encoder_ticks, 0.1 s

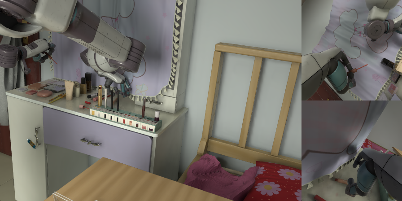R joints 86 8 -88 69 35 -110 144, 787 3 35, 16 -7 -98, 16 -98 9, 27, tips 24 26 135, 25 91 136, 9 55 93. L joints 35 71 -50 130 -50 -62 80, 638 345 216, 80 35 -49, -59 31 -75, 0, tips 24 -43 132, 27 -70 134, 9 -56 79. Torso joints 486. Base. Camera -440 -879 551, 82 46 -33, 51 -86 8
3029,2139,1046,2838,2448,801,3688,27,24,26,135,25,91,136,9,55,93,2449,2852,1479,3522,1483,1344,2958,0,24,-43,132,27,-70,134,9,-56,79,486,0,0,2048

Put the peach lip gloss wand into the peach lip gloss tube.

3028,2146,1053,2855,2455,817,3669,15,24,33,133,26,83,135,9,55,93,2449,2852,1479,3522,1483,1343,2958,0,25,-49,129,29,-64,131,9,-56,79,486,0,0,2048
